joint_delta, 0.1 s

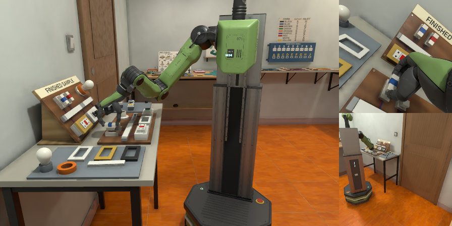R joints 18 34 100 -102 62, 507 -443 869, 2 -1 -100, 37 -93 1, 40, tips 15 19 124, 24 74 125, 6 74 125, -11 43 56. Torso joints 669. Base. Camera 1319 157 1200, -89 -36 -28, -37 93 -1

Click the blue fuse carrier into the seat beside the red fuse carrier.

R492501509498505485t502529492i499485497m499486496r500500500
